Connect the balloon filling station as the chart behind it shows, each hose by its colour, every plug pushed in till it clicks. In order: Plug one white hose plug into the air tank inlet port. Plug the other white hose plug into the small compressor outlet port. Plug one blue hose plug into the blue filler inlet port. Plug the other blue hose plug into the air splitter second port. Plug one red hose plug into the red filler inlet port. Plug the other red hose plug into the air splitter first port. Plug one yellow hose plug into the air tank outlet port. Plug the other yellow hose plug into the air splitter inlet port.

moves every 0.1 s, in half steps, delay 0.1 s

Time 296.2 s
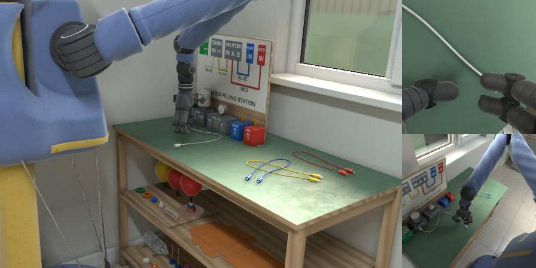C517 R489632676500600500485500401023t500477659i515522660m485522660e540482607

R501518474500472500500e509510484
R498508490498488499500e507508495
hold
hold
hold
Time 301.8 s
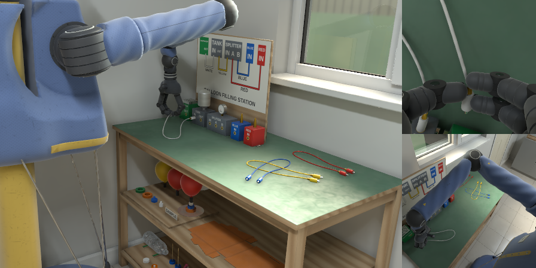C517 R469631759505600505425500566000t500486659i515506659m485513661e514509668

R514510551501538498500
R527514539501520498500
R531516529
R524512518503500500500
R515506510
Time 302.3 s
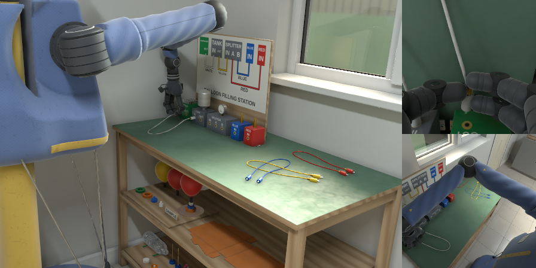C517 R475636771507600504443501582000t500487659i515506659m485513660e509514674

R507500504501500498500
hold
hold
hold
hold
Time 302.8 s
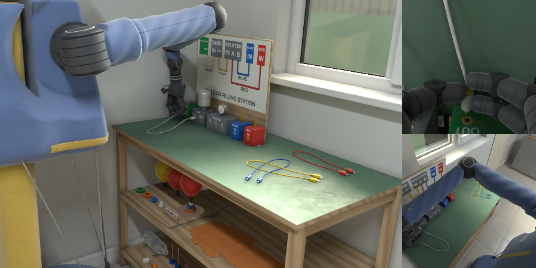C517 R477636772507600505443500582000t500487659i515506659m485513661e509514674

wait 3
R501498498501492498500
R506498500503484497500
R508496499504482495500
R507496501504482495500
R506498502
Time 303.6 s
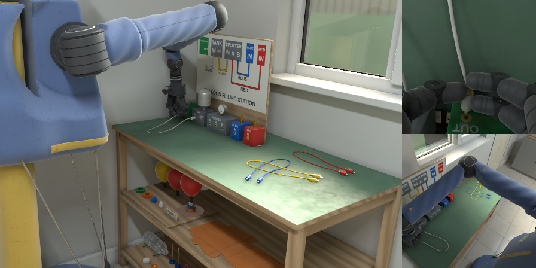C517 R478636772509599508433500574000t500487659i515506659m485513661e510512673

R507498504
R510498506
R512498508
R512498508e496500505
R515498510
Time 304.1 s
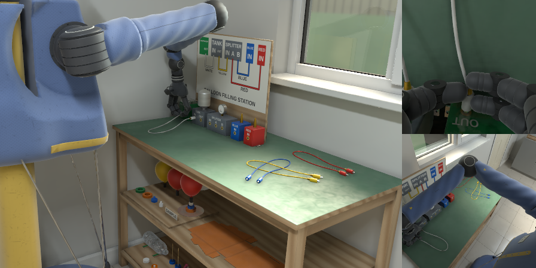C517 R480636774509599508432500573000t500487659i515506659m485513661e510512673

R517498511500500500500
R517498511
R512498508
hold
hold
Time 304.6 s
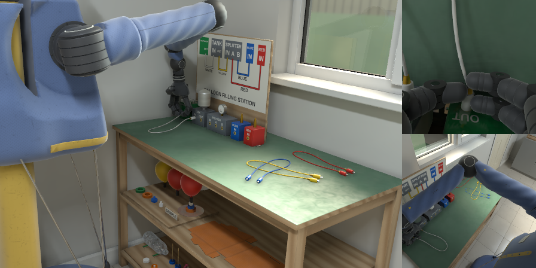C517 R481636775509599508432500573000t500487659i515506659m485513660e509512674

R506498502t500513491i500493495m500486493
R500498497t500504496i500502498m500495496
R500498497t500494499i500512501m500505499
R500498497t500490501i500514501m500509500
Rt500489501i500514501m500509500
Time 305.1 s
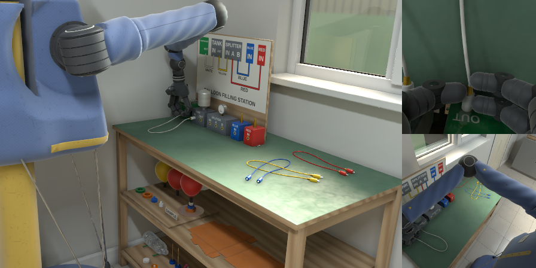C517 R482636774509599508432500573012t500482658i515515659m485517660e510512673

Rt500494501i500508501
Rt500499500i500503500m500502500
hold
R497498500i500499500
R496498499m500499500
hold
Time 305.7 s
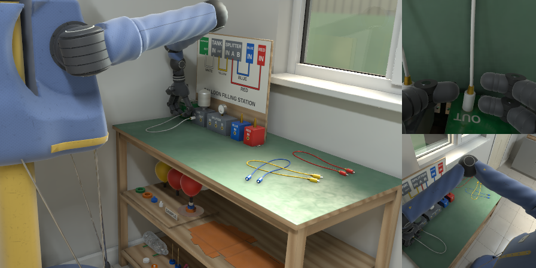C517 R481636774509599508432500573023t500477659i515522660m485522660e509512673

hold
hold
R497492500
R494486498
R487476491497500503500
R479468482495498506500
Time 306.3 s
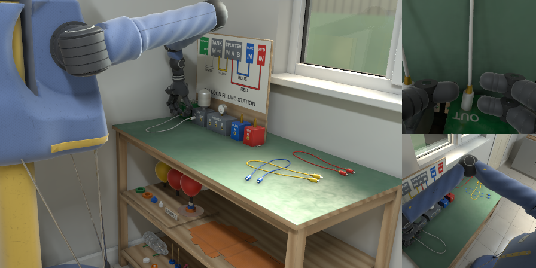C517 R480634773508599508432500573022t500477659i515522660m485521660e510510673

R466466469491490508500
R455468454488480511500e503476490
R465474433489464509500
R485484413493450505500
R514492397496440502500
